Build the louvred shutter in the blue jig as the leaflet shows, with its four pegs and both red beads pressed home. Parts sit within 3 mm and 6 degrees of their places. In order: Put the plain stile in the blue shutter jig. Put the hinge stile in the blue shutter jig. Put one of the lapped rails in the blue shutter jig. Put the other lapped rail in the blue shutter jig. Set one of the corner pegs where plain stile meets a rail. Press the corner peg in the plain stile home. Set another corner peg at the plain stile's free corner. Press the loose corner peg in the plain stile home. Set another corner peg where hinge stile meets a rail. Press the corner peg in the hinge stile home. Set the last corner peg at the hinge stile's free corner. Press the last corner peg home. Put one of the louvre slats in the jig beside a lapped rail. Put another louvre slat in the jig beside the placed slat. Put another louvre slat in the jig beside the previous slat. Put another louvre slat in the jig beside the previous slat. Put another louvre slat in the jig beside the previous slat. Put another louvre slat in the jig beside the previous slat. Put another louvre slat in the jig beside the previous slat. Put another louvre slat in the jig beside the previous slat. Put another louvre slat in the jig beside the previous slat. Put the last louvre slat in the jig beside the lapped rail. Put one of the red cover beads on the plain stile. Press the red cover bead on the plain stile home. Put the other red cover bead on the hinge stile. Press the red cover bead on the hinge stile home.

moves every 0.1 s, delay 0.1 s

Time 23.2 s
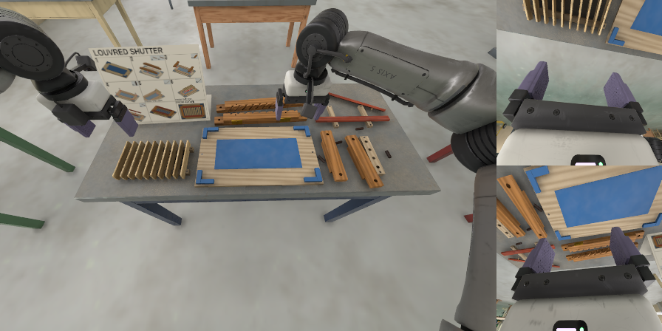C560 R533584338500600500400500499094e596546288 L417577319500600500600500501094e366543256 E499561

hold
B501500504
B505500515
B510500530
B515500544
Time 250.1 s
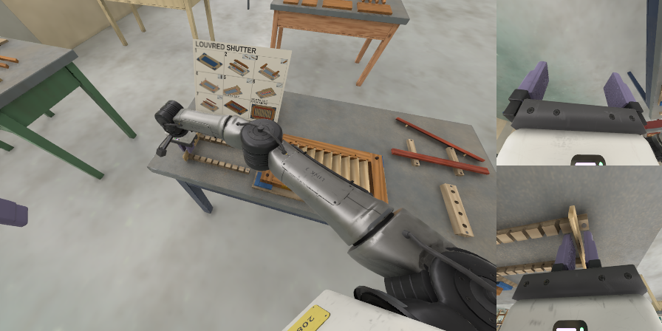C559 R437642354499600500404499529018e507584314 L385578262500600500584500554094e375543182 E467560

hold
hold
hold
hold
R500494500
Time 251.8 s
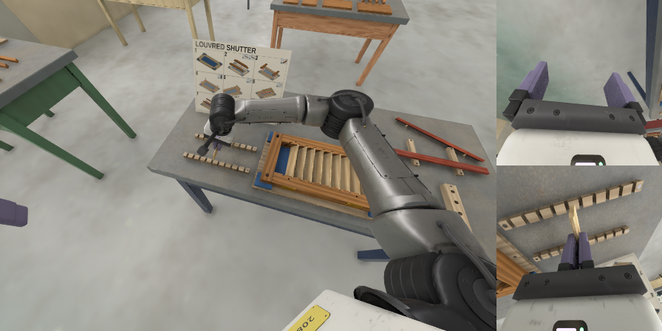C559 R473627345475597508408474528005e563578334 L385578262500600500584500554094e375543182 E467560

R552501489503500512500
R552500489503500512500
R552500489503500512500
R552500488503500512500
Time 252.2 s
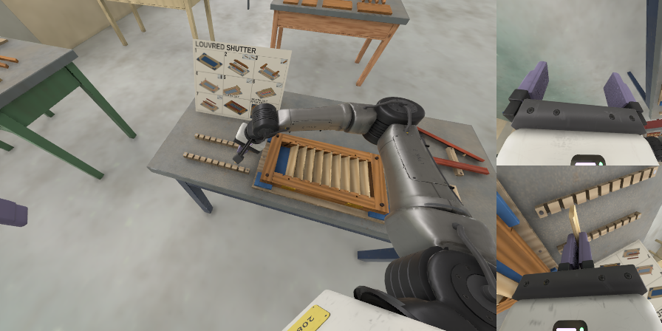C559 R495627340459590513414457526005e592580329 L385578262500600500584500554094e375543182 E467560

R552500488503500512500
R552500489504500512500
R551500489504500511500
R551500488503499511500
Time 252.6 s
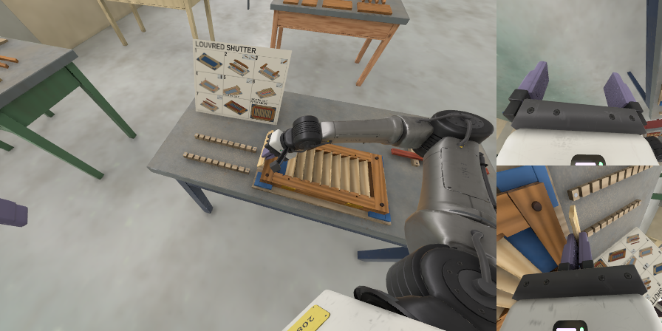C559 R517627335444581518423441523005e620578315 L385578262500600500584500554094e375543182 E467560

R551500488502499510500
R547504490502500508500
R539509492502500505500
R526513495501500503500e515493479
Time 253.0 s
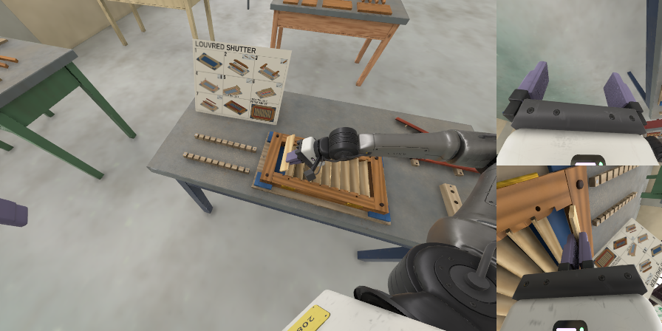C559 R537628331434572520431431521005e640570296 L385578262500600500584500554094e375543182 E467560

R514514498e507499491
R505509500e502501498
Re500500500
hold
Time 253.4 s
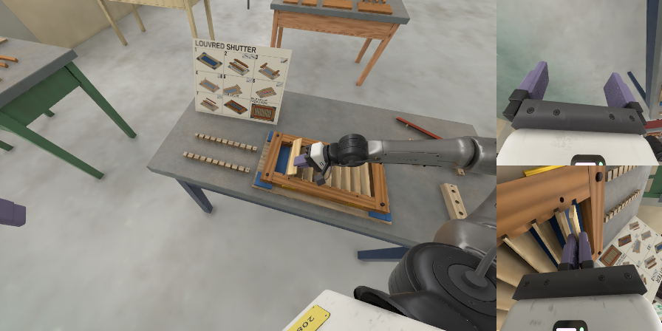C559 R543631329432571521432429520005e644568290 L385577262500600500584500554094e375543182 E467560

R500500500
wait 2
R496505501
R491510502
R486514503
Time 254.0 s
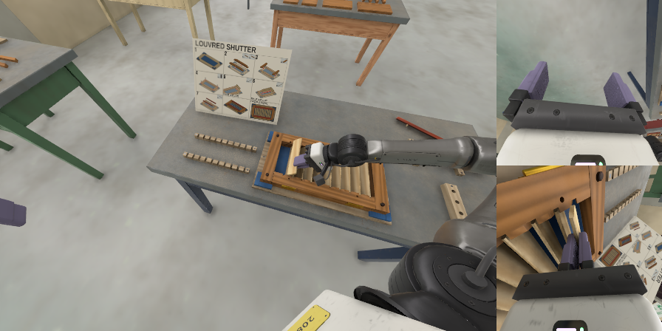C559 R543632330432571521432429520005e643568291 L385577262500600500584500554094e375543182 E467560

R484516504
R485516504
R488513504
R493507502
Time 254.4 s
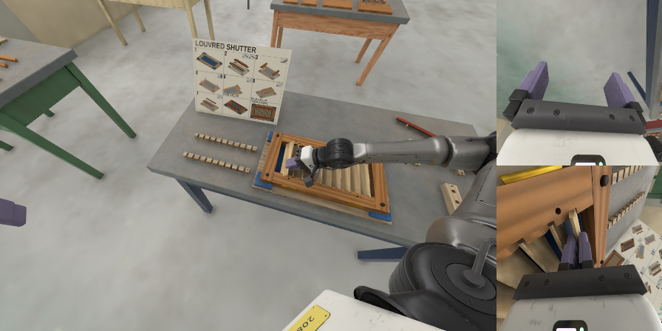C559 R536638331432571521432429520005e639573298 L385577262500600500584500554094e375543182 E467560

hold
hold
hold
R500500500500500500510
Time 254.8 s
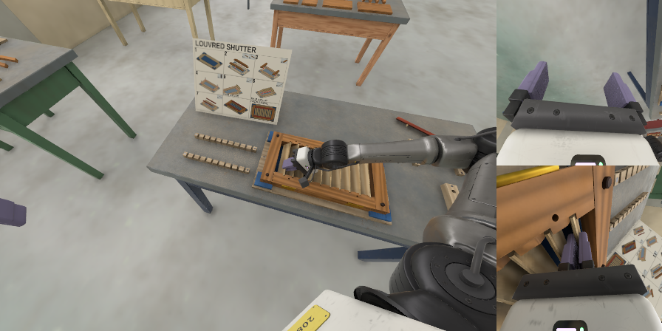C559 R535640332432571521432429520005e637574299 L385577262500600500584500554094e375543182 E467560

R500500500500500500508
hold
hold
R501499500
R505495499
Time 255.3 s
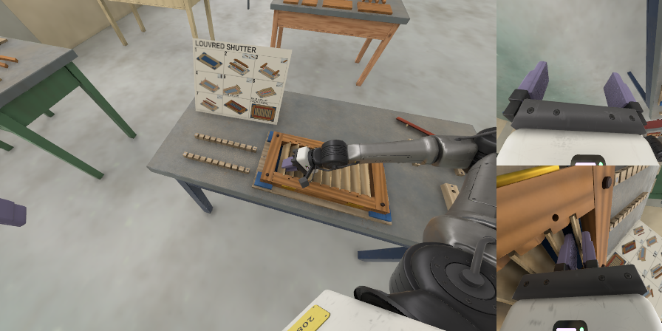C559 R535640332432571521432429520013e637574299 L385577262500600500584500554094e375543182 E467560

R511489498
R521481496499501500500
R531475496497503499529
R544475500493507497500
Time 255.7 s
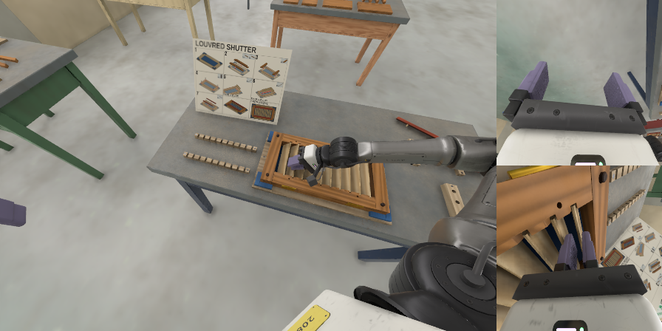C559 R541634331433571521432430522013e641571295 L385577262500600500584500554094e375543182 E467560

R554479504488511496500e524480457
R559486507484516494500
R561492508482519493500
R563498510481521492500
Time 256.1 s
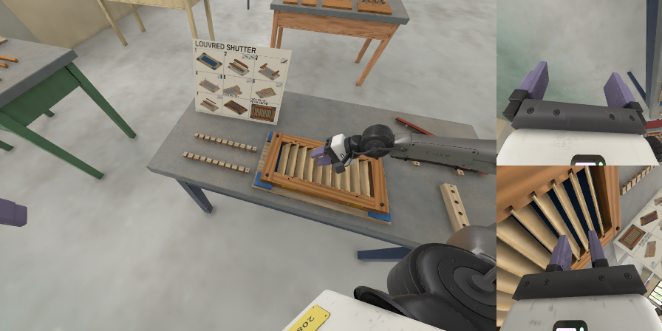C559 R564627332442579519434441546035e650563278 L385578262500600500584500554094e375543182 E467560

R563500512482523491500
R563502513483524491500
R563504514484524490500e502493490
R564505514485525490500e501496494
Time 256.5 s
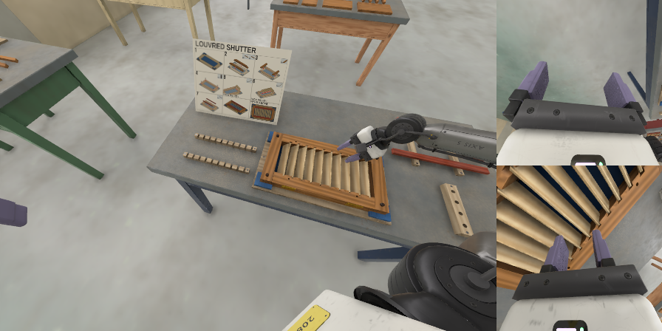C559 R590627337457589514449464578042e653557268 L385578262500600500584500554094e375543182 E467560

R564505514486526489500
R564506513488526489500
R563507514489526488500
R563506514490527488500
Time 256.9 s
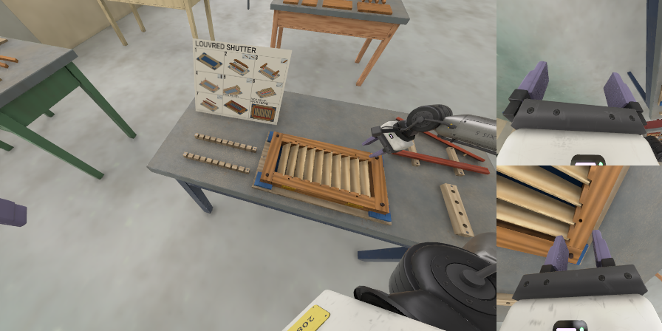C559 R617629342474596508478486597042e653554266 L385577262500600500584500554094e375543182 E467560

R563506515491527487500
R564506514493526488500e496502512
R563507512495523489500e497507512
R557508509497517491500
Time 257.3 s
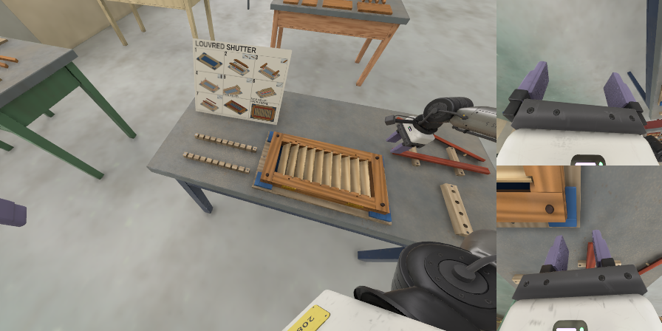C559 R643630347492600502515499599042e652553270 L385577262500600500584500554094e375543182 E467560

R549509506498511493500
R535509503499506496500
R522508500
R511505500
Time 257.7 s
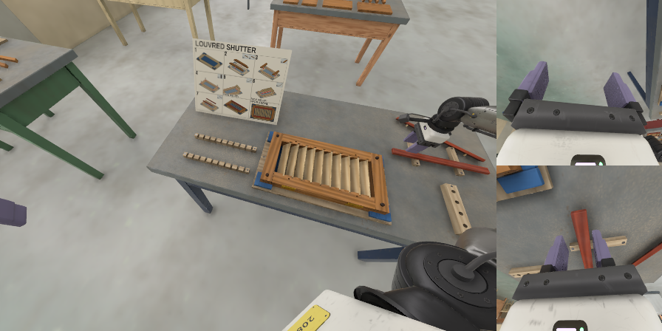C559 R661634349499600500529501596042e651556274 L385577262500600500584500554094e375543182 E467560

hold
R500501501500500499500
hold
hold
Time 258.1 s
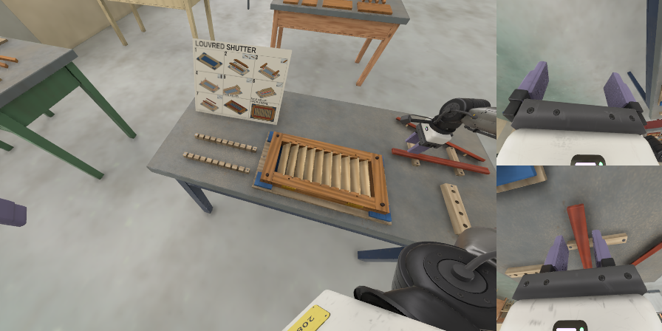C559 R663635349500600500529500596042e651556275 L385577262500600500584500554094e375543182 E467560

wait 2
R505501498
R513502496
R525504493
R535506490
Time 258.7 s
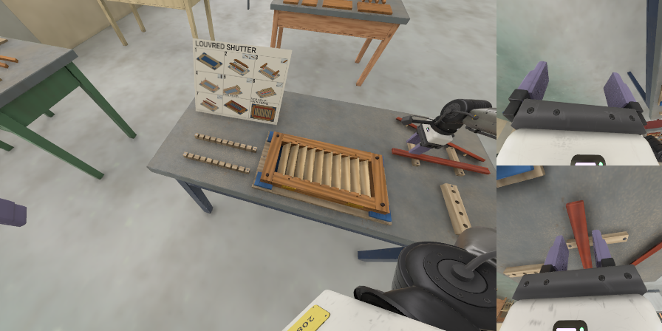C559 R665635348500600500529500596042e651556275 L385577262500600500584500554094e375543182 E467560

R542507488
R545508487
R544508487
R540507488
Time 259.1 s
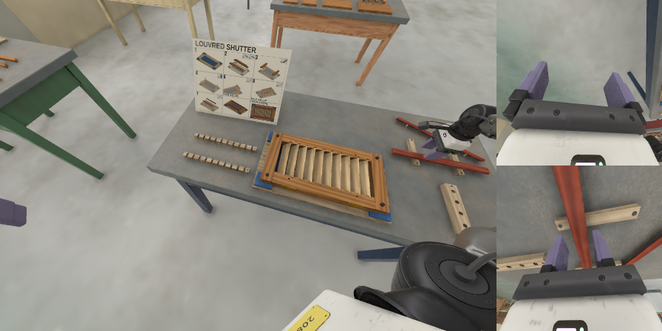C559 R682638344500600500529500596042e651559276 L385577262500600500584500554094e375543182 E467560

R529505492
R518503495
R508502498
hold
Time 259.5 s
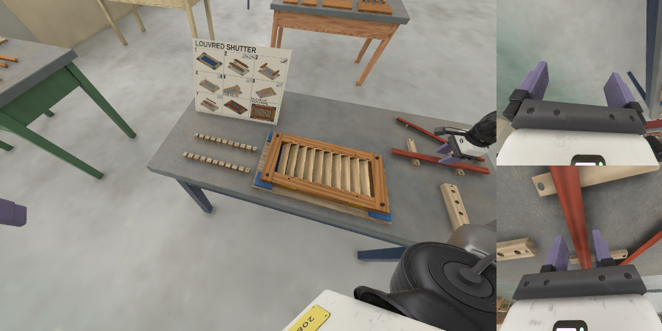C559 R694640340500600500529500596042e650563279 L385577262500600500584500554094e375543182 E467560

hold
hold
R501505499
R501510499
R500513500
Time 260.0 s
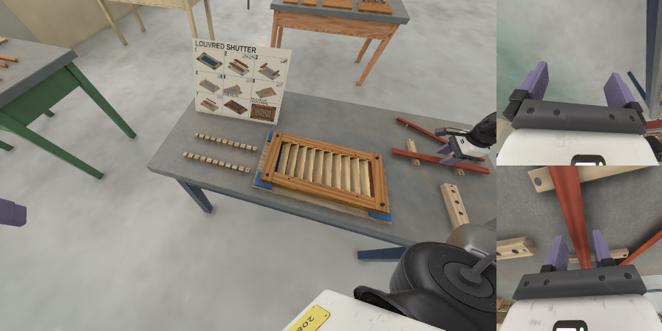C559 R695641339500600500529500596042e649564279 L385577262500600500584500554094e375543182 E467560

R499512500
R500508500
hold
hold
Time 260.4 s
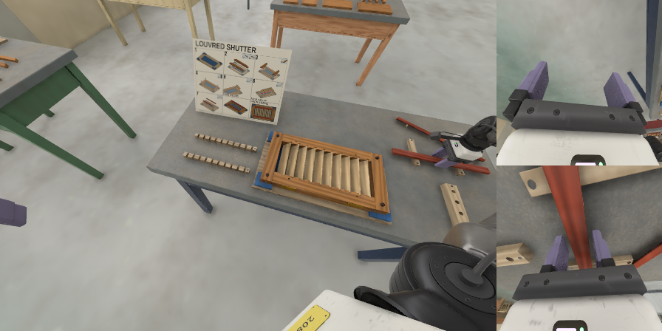C559 R695646339500600500529500596042e649566281 L385577262500600500584500554094e375543182 E467560

R499499500500500500475
R499500500
R500500500
hold
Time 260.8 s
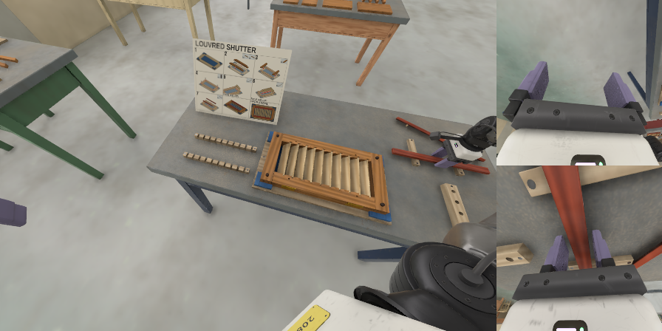C559 R695646339500600500529500596042e649566281 L385577262500600500584500554094e375543182 E467560

hold
hold
hold
hold
R499492500
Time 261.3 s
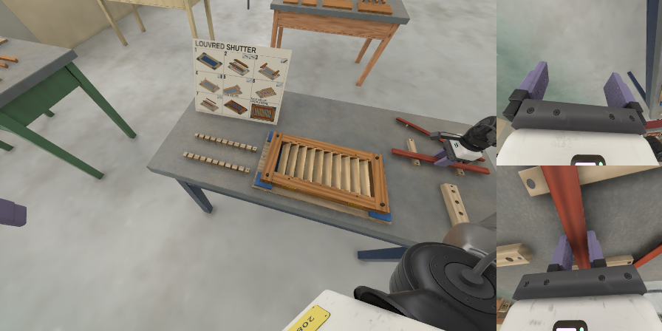C559 R695646339500600500529500596027e648566282 L385577262500600500584500554094e375543182 E467560

R496484501
R488477501e507486482
R475474503
R460476504
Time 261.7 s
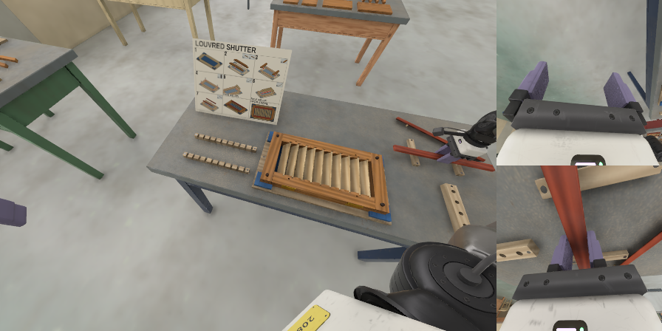C559 R692639340500600500529500596027e650562278 L385577262500600500584500554094e375543182 E467560

R449483505
R443490506
R441495506
R440497505e500493497
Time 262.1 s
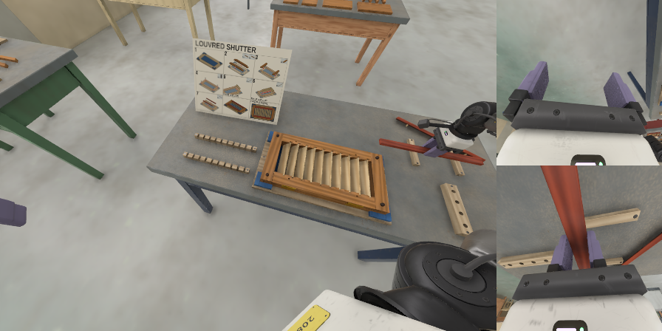C559 R671632342501600500529500596027e652553270 L385577262500600500584500554094e375543182 E467560

R440497505
R441497506
R441498506
R441497506
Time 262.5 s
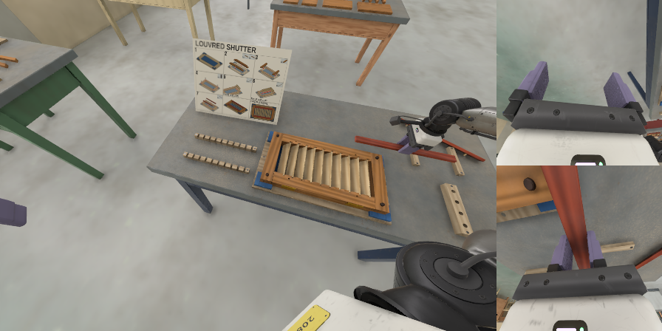C559 R646631345501600500529500596027e651550270 L385577262500600500584500554094e375543182 E467560

R441497505
R442497505
R442497506e495514518
R442497506e494517520
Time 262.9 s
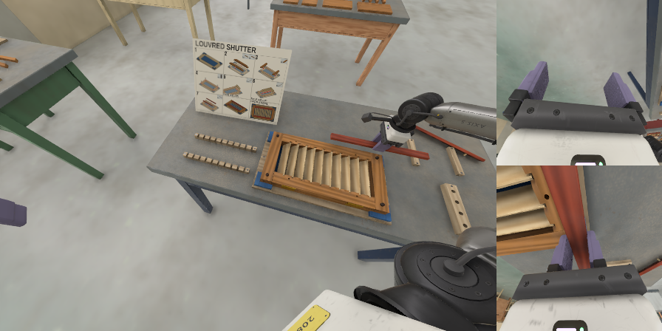C559 R621629347500600500529500596027e649552276 L385577262500600500584500554094e375543182 E467560

R442497506e492520523
R442498505
R442499506
R446503505
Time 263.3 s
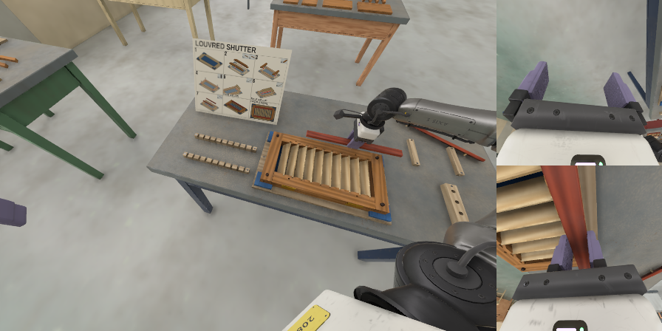C559 R597628349500600500529500596027e646560286 L385577262500600500584500554094e375543182 E467560

R452508505
R466512503
R481513501
R493509500
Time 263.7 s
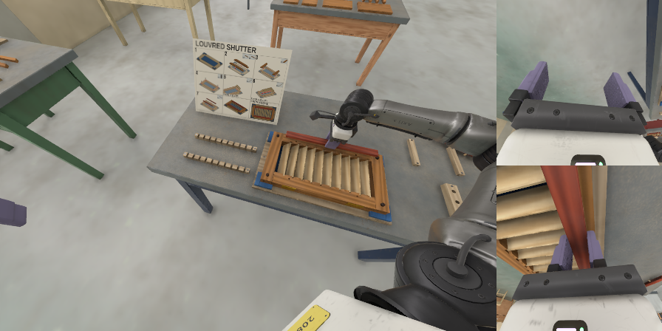C559 R579632351500600500529500596027e639569297 L384577262500600500584500554094e375543182 E467560

hold
hold
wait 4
R501502500
R502505500
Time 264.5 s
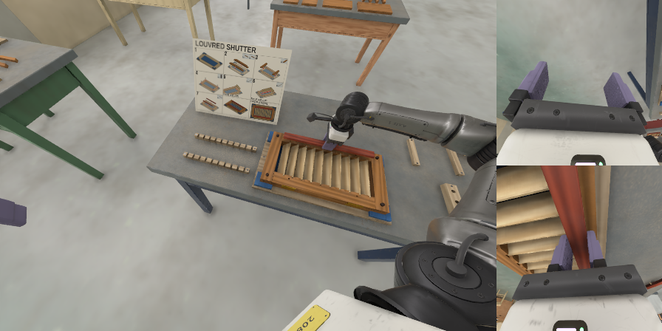C559 R578633351500600500529500596027e638571298 L385577262500600500584500554094e375543182 E467560

R501505500
R500504500
R499503500
hold
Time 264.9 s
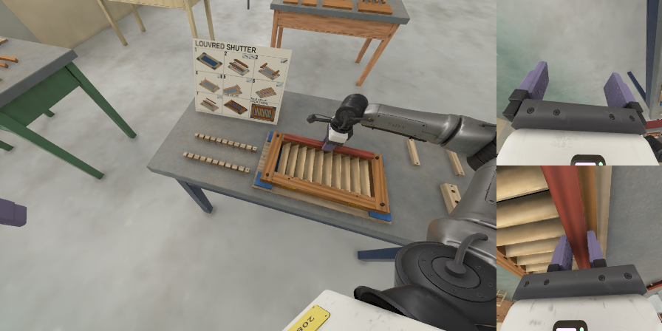C559 R579635351500600500529500596027e638571298 L385577262500600500584500554094e375543182 E467560

R499501500
hold
R499502500
R500503500
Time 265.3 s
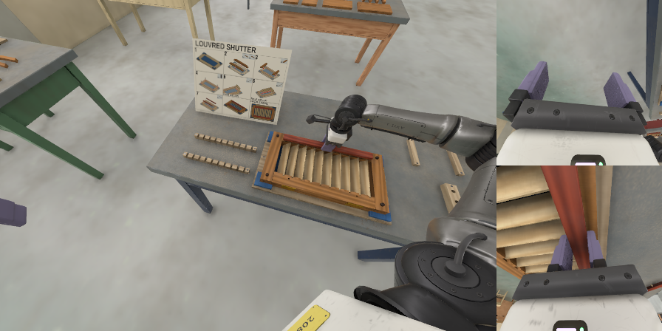C559 R578636351500600500529500596027e638571298 L385577262500600500584500554094e375543182 E467560

hold
R500501500
hold
hold
R500500500500500500510
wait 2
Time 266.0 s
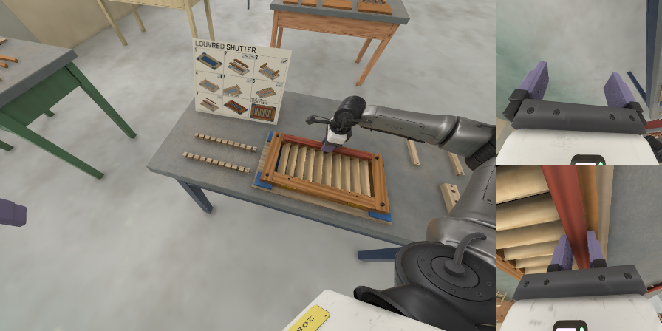C559 R578637351500600500529500596027e638571298 L385577262500600500584500554094e375543182 E467560

hold
hold
hold
R500499500
R500496500
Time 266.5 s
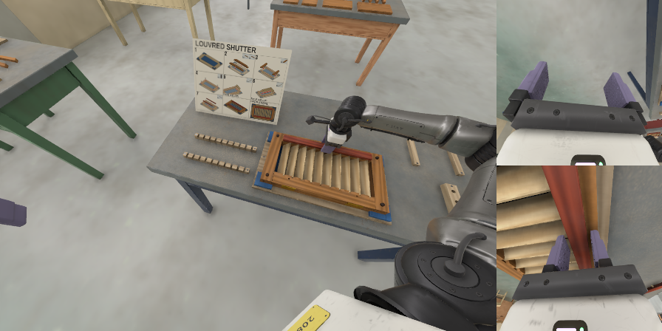C559 R578637351500600500529500596037e638571298 L385577262500600500584500554094e375543182 E467560

R500494500500500500471
R500495500
hold
hold
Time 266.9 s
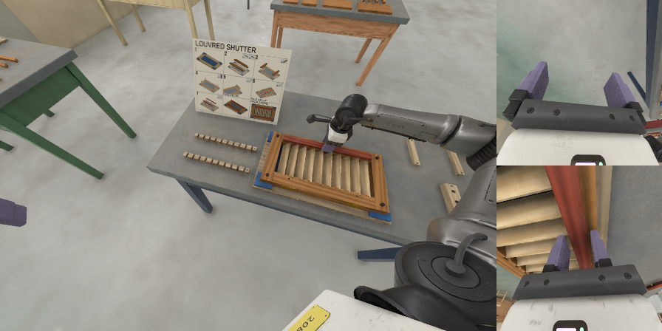C559 R578635351500600500529500596033e638571298 L385577262500600500584500554094e375543182 E467560

hold
hold
hold
R500502500
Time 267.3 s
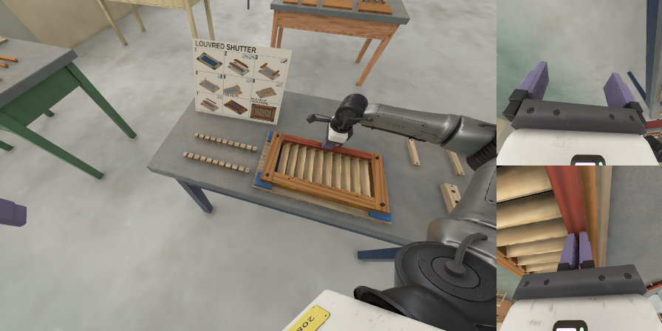C559 R578635351500600500529500596006e638571298 L385577262500600500584500554094e375543182 E467560

R500505500
R500508500
R500512500
R500515500
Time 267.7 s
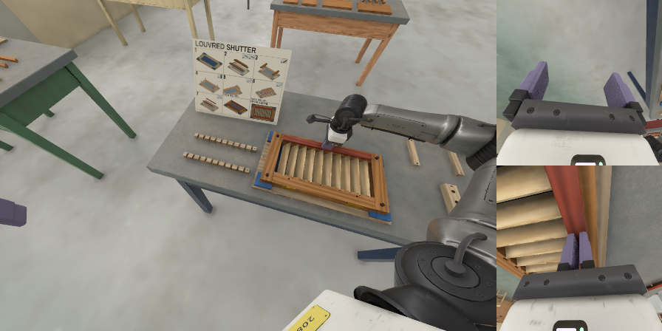C559 R578636351500600500529500596006e638571298 L385577262500600500584500554094e375543182 E467560

R500516500
R500516500
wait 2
R500512500
R500507500
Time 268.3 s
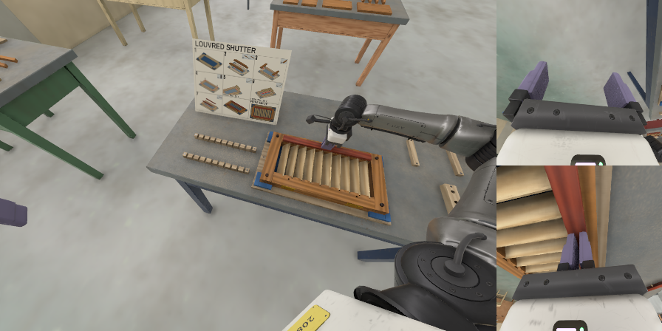C559 R578636351500600500529500596006e638571298 L385578262500600500584500554094e375543182 E467560

R500503500
R500499500500500500531
hold
R500499500
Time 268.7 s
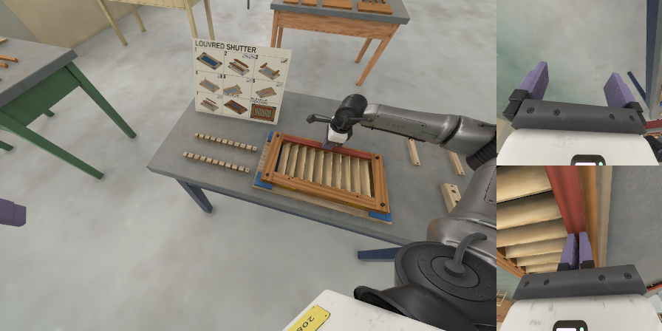C559 R578635351500600500529500596006e638571298 L385577262500600500584500554094e375543182 E467560

hold
hold
hold
hold
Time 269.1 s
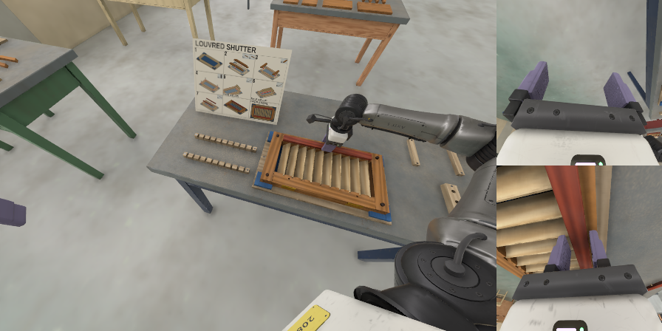C559 R579635351500600500529500596037e638571298 L385577262500600500584500554094e375543182 E467560

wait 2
R500502500
R500505500
R499506500
R499506500
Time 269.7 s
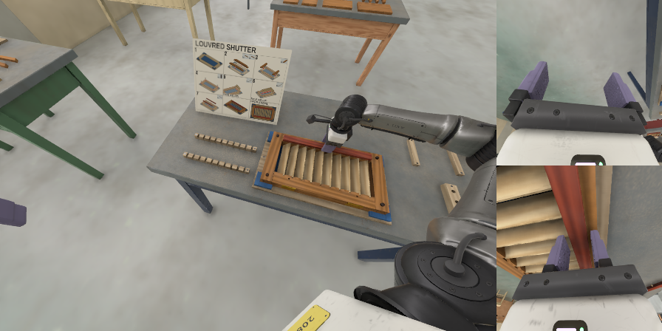C559 R579636351500600500529500596037e638571298 L385577262500600500584500554094e375543182 E467560

hold
hold
hold
R500500500500500500480
hold
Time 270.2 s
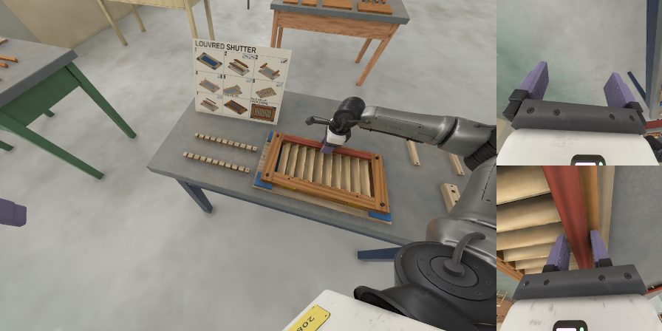C559 R578638351500600500529500596037e638572299 L385577262500600500584500554094e375543182 E467560

hold
hold
R500500500
hold
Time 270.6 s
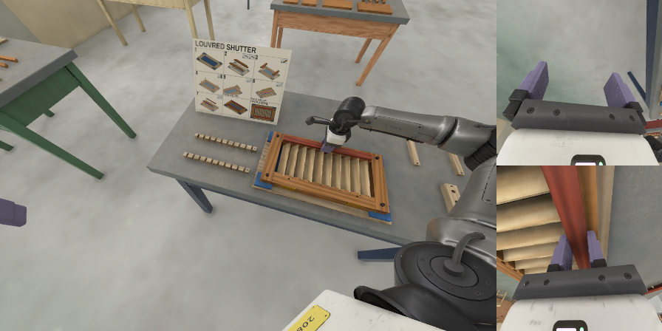C559 R578638351500600500529500596027e638572299 L385577262500600500584500554094e375543182 E467560

R500499500
R500496500
R500495500
hold
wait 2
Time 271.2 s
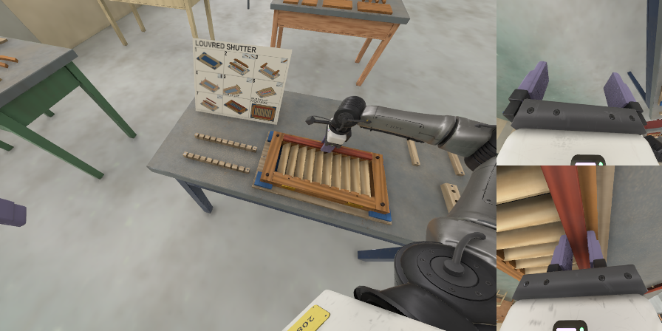C559 R578637351500600500529500596027e638572299 L385577262500600500584500554094e375543182 E467560

R500500501500500500511
R500503501
hold
R500500500
R500492499
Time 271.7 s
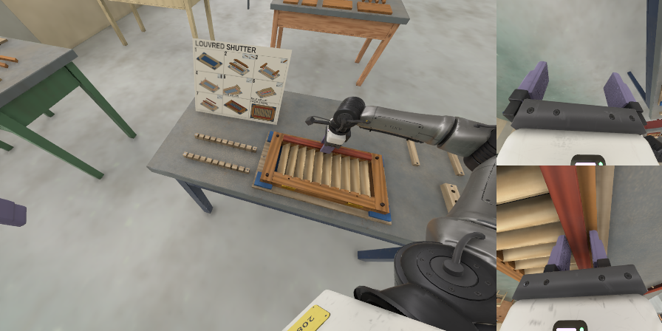C559 R578638351500600500529500596038e638572299 L385577262500600500584500554094e375543182 E467560

R501483499500500500481
R501477500
R500478500
R500486500
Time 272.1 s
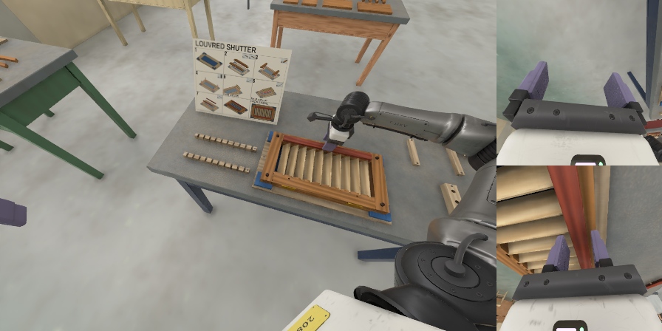C559 R579632351500600500529500596035e638570298 L385577262500600500584500554094e375543182 E467560

hold
R500500500
hold
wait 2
B500500496
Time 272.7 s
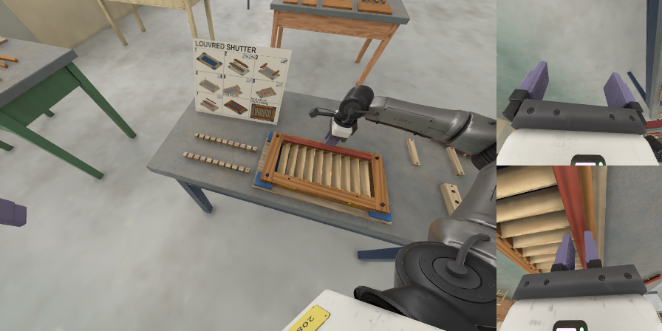C559 R578628351500600500529500596019e639569297 L385577262500600500584500554094e375543182 E467560

B501499486
B503497472
B504495458
B505494445
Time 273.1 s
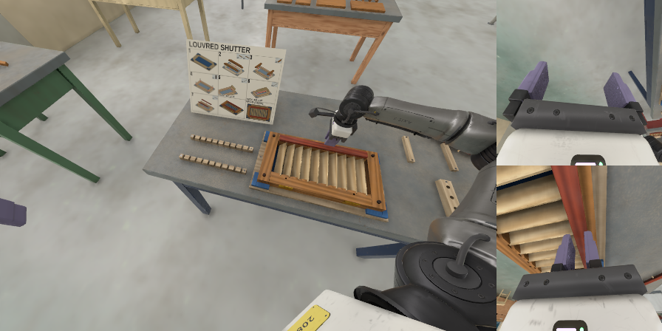C559 R578628351500600500529500596019e639569298 L384577262500600500584500554094e375543182 E467560

B506494435
B507494429
B508494425
B509494425
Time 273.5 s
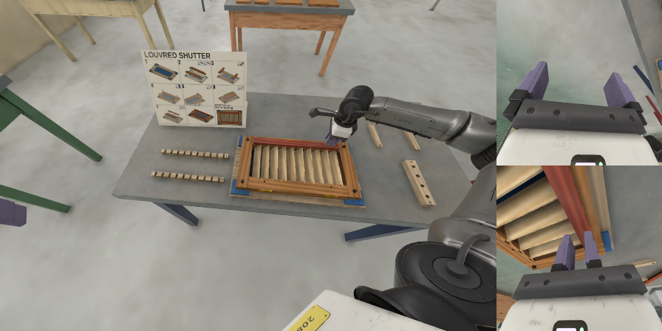C559 R578628351500600500529500596019e639569297 L385577262500600500584500554094e375543182 E467560

B509494428
B508495435
B506496444
B505497456
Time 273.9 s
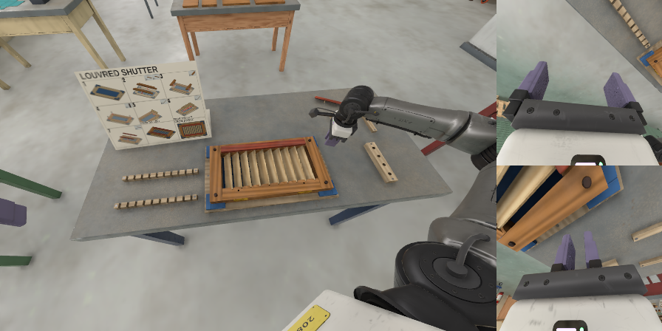C559 R579628351500600500529500596019e639569297 L385577262500600500584500554094e375543182 E467560

B504499470
B502500485
hold
hold
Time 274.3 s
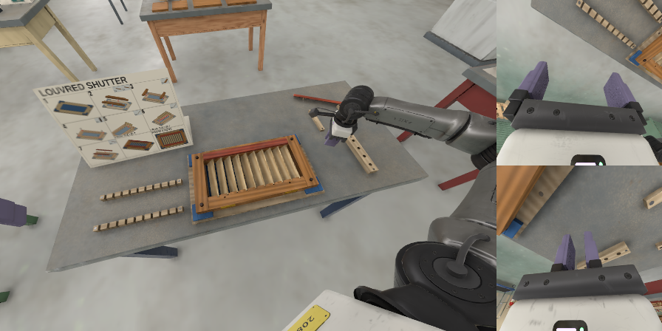C559 R578628351500600500529500596019e639569297 L385577262500600500584500554094e375543182 E467560

hold
hold
R501501507
R504502514501500500500
